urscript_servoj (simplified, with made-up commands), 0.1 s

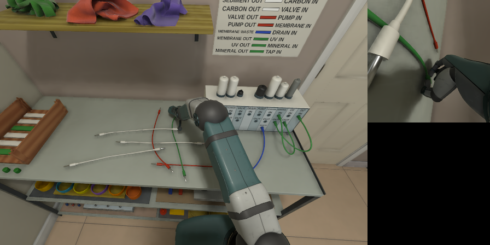R joints -20 64 74 -11 -53, 775 236 801, 56 -31 -77, 51 86 2, 2, tips 18 35 105, 20 61 105, 6 43 70. Torso joints 609. Base. Head 2 48. Camera 19 176 1559, 67 2 -74, 4 -100 0
servoj([-0.3430, 1.1155, 1.2949, -0.1942, -0.9314])
rq_move(251)
set_thumb([0.018, 0.035, 0.105])
set_index([0.020, 0.061, 0.105])
set_middle([0.006, 0.043, 0.070])
set_torso([0.609])
set_base([0.000, 0.000, 0.0000])
set_head([0.0356, 0.8386])

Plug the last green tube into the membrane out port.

servoj([-0.3079, 1.0815, 1.3405, -0.1508, -0.8508])
rq_move(255)
set_thumb([0.019, 0.046, 0.099])
set_index([0.021, 0.049, 0.100])
set_middle([0.006, 0.043, 0.067])
set_base([0.000, 0.000, 0.0003])
